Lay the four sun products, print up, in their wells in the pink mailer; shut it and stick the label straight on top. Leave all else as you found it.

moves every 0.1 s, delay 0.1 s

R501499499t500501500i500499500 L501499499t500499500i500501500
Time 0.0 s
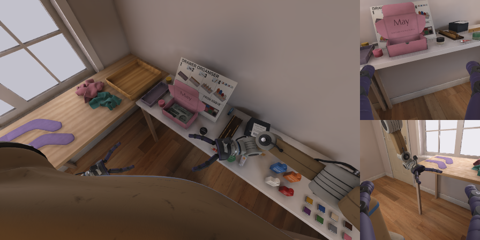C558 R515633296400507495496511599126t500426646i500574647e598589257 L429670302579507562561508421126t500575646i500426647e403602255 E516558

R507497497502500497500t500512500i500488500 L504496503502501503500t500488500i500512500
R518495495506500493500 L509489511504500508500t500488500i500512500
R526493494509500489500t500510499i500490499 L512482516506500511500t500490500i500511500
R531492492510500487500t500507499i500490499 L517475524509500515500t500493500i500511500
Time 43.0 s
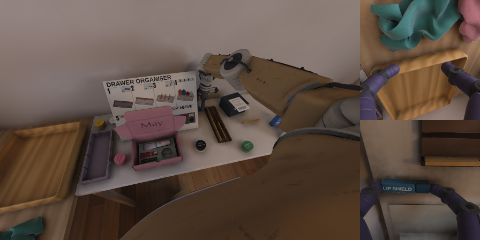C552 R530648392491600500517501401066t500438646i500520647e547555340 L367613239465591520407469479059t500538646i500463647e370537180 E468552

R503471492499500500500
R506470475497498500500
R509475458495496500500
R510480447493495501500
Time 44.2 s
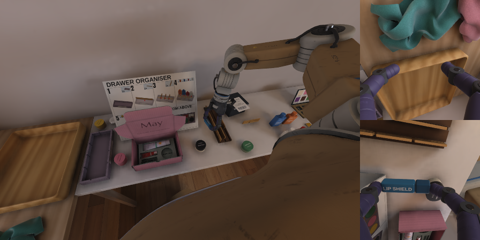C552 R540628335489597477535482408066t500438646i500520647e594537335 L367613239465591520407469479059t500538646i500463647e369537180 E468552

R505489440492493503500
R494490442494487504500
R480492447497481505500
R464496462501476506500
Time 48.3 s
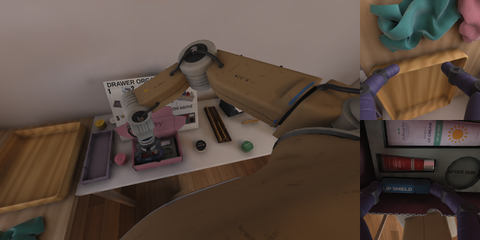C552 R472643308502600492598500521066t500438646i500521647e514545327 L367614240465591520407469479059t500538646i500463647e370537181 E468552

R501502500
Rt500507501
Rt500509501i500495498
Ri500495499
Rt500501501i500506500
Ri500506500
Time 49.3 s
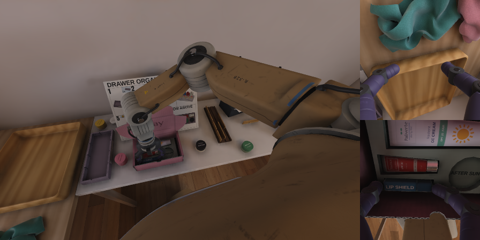C552 R472644308502600492598500522075t500434646i500526646e514545327 L367614240465591520407469479059t500538646i500463647e370537181 E468552

Ri500506502
Ri500505502
Ri500504502
Ri500503502
Ri500502501
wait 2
R502486500500502501500
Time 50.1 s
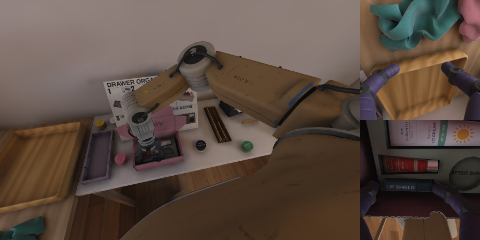C552 R472643308502600492598499522076t500433646i500525647e514545327 L367614240465591520407469479059t500538646i500463647e370537181 E468552

R502471500500505502500i500503500
R503462500501515506500t500501500i500501499
R504460500501526509500i500499499e525479518
R505461500500532512500
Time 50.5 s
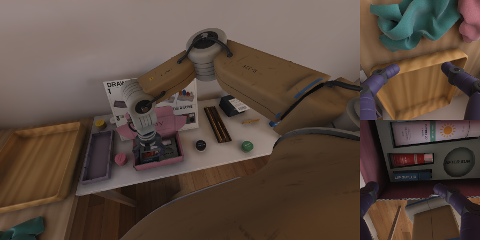C552 R472627309490599494599510494077t500434646i500527647e522536333 L367613239465591520407469479059t500538646i500463647e370537180 E468552

R505462500498534513500
R505463500496535513500
R508465502494535513500
R522474509493530512500
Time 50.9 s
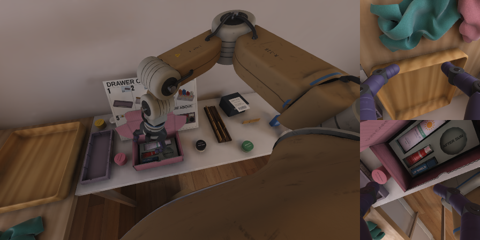C552 R474612310469595499580526446076t500434646i500527647e536531339 L367613239465591520407469479059t500538646i500463647e370537180 E468552

R535483516493526511500
R533500515495516507500
R522514510498507503500
R511513505
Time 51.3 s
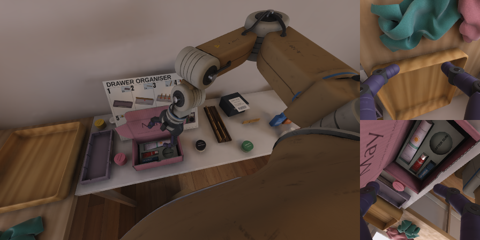C552 R485612315460592501565529430076t500434646i500527647e554535343 L367613239465591520407469479059t500538646i500463647e369537180 E468552

hold
hold
R501499499
hold
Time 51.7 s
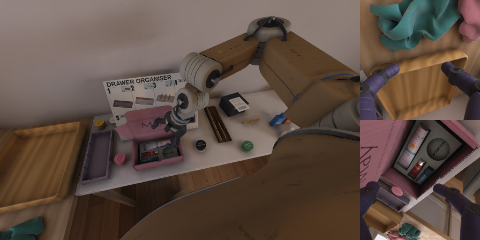C552 R486614316460592502565529430076t500434646i500527647e556536344 L367613239465591520407469479059t500538646i500463647e370537180 E468552

hold
B500500497
B500500488
B500499475
B501498461
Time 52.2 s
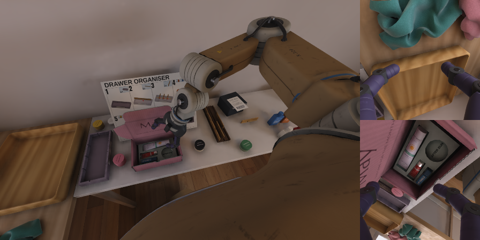C552 R486614316461592502565529430076t500434646i500527647e556536344 L367613240465591521407469479059t500538646i500463647e370537180 E468552

B501497450
B500497439
B500497431
B500496427
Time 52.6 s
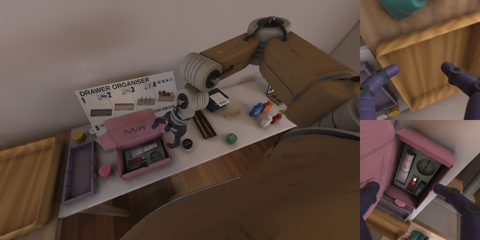C552 R486614316460592501565529430076t500434646i500527647e556536344 L367613239465591520407469479059t500538646i500463647e370537180 E468552

B500496424
B500496423
B501496427
B501497431
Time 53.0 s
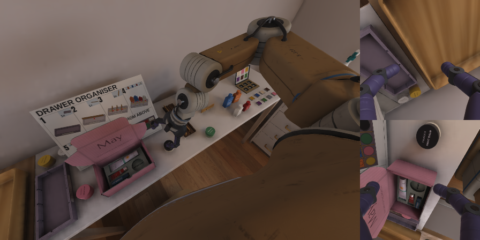C552 R486614316460592501565529430076t500434646i500527647e553536345 L367613239465591520407469479059t500538646i500463647e371537177 E468552

B500497440
B500497450
B500498462
B500499475
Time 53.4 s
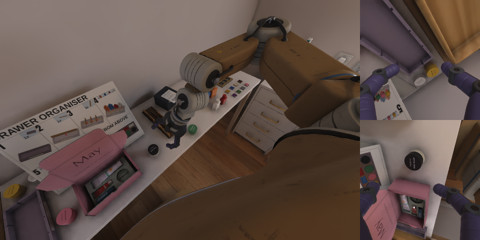C552 R485614315460592501565529430076t500434646i500527647e555536344 L367613239465591520407469479059t500538646i500463647e370537179 E468552

hold
hold
hold
hold
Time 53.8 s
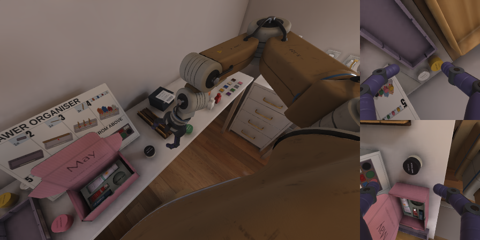C552 R486614316460592501565529430076t500434646i500527647e556536344 L367613239465591520407469479059t500538646i500463647e370537180 E468552

hold
E501500
E516500
E545500
E579500
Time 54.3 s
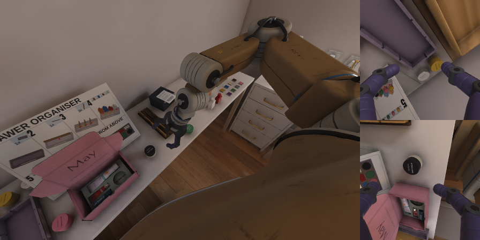C552 R488614316461592503563529428076t500434646i500527647e559536342 L367613244466591521407469482059t500538646i500463647e368537184 E470552

E606500
E616500
E604500
E576500
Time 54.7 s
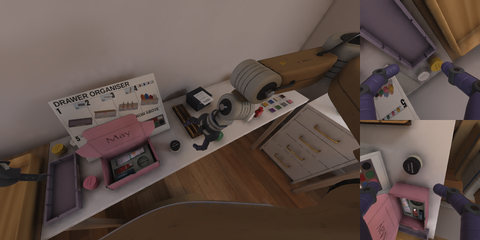C552 R524614314465592519528529408076t500434646i500527647e599536308 L384613298478591534407469522059t500538646i500463647e360537243 E494552

hold
hold
hold
hold
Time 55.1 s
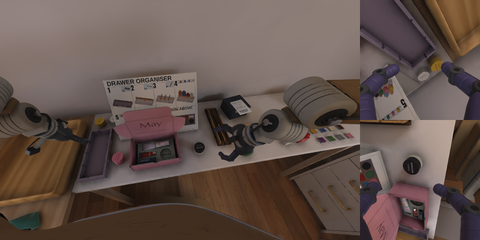C552 R540614308470592525509529405076t500434646i500527647e612536287 L399613320485591537414469540059t500538646i500463647e365537271 E506552

hold
hold
hold
L501505513499502498500
L502512529497504495500
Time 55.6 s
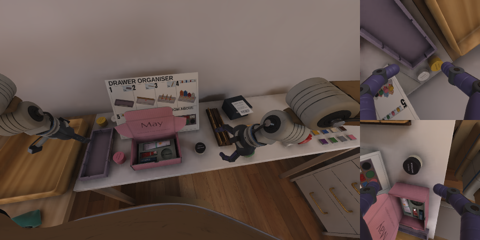C552 R540614308470592526508529405076t500434646i500527647e613536287 L399615324488592536414472542059t500538646i500463647e365537272 E506552

L501517543496506493500
L501520551496508491500
L501522554497508490500
L502522555498508490500
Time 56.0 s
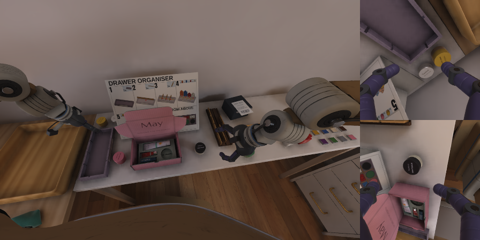C552 R540614307470592525508529405076t500434646i500527647e613536286 L400624343501595531416485551059t500538646i500463647e370541279 E506552

L502522554498508490500
L502521552498508491500e538511543
L501517544499506492500
L501511533500505494500
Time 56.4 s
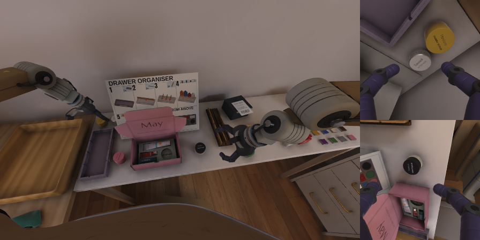C552 R540614307470592526508529405076t500434646i500527647e613536286 L401634364518595525420499561059t500538646i500463647e384546295 E506552

L501506516
hold
L501498499
hold
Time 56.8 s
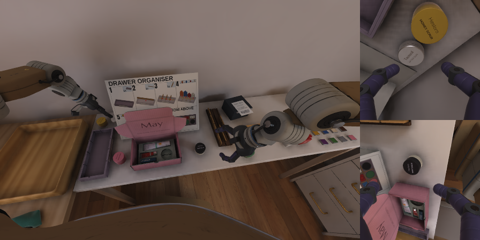C552 R540614307470592526508529405076t500434646i500527647e613536286 L401635369520595525422500562059t500538646i500463647e390547300 E506552

Lt500493500i500490500
Lt500494500i500487500
Lt500494501i500487500
Lt500494500i500488499
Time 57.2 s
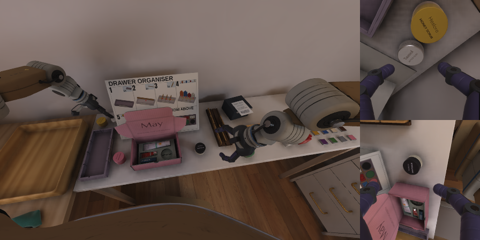C552 R540614307470592525508529405076t500434646i500527647e613536286 L401635369520595525422500562064t500532646i500451647e390547299 E506552

Lt500494500i500491499
Lt500493500i500493500
Lt500494500i500495500
Lt500494499i500496500
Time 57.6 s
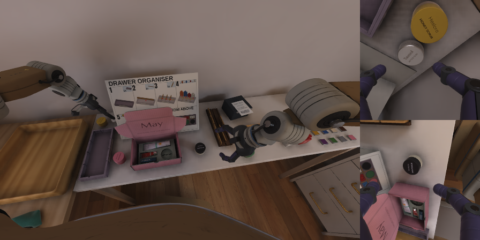C552 R540614307470592525508529405076t500434646i500527647e613536286 L401635369520595525422500562066t500524647i500441647e390547299 E506552

hold
Lt500498500
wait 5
L502497498
hold
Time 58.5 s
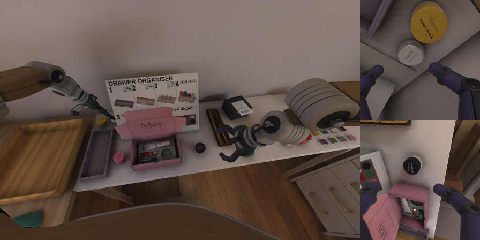C552 R540614307470592525508529405076t500434646i500527647e613536286 L401635369520595525422500562064t500520646i500439646e390547299 E506552

L502497498
hold
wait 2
L503509502
L505520505501499500500
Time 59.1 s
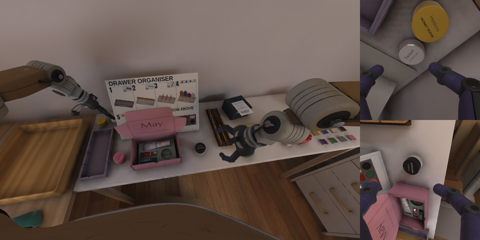C552 R540614307470592525508529405076t500434646i500527647e613536286 L401635369520595525422500562065t500520646i500439646e391548300 E506552

L506523505
L505518504
L504515503
L504511502
